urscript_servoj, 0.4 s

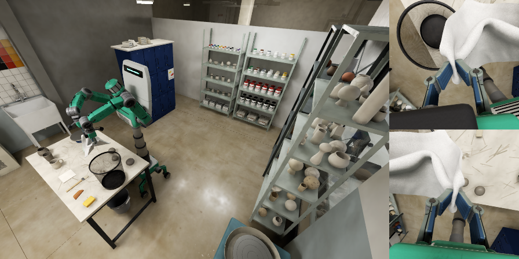R joints 129 -6 66 62 -38 -80 58, 507 93 498, 0 16 -99, 0 -99 -16, 5. L joints 158 12 13 92 -8 -68 11, 506 260 497, 0 -15 -99, 0 -99 15, 6. Torso joints 483. Base. Camera 720 1473 1397, -62 -49 -62, -64 77 3
servoj([2.2589, -0.1039, 1.1522, 1.0817, -0.6627, -1.3955, 1.0136]) # right
rq_move(244) # right
servoj([2.7590, 0.2123, 0.2307, 1.6047, -0.1455, -1.1782, 0.1913]) # left
rq_move(242) # left
set_torso([0.483])
set_base([0.000, 0.000, 0.0000])

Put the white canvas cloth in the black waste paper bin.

servoj([2.2517, -0.1399, 1.1533, 1.0412, -0.6615, -1.4106, 1.0118]) # right
rq_move(255) # right
servoj([2.7597, 0.2344, 0.2178, 1.6077, -0.1539, -1.1775, 0.1770]) # left
rq_move(241) # left
set_base([0.000, 0.003, -0.0003])
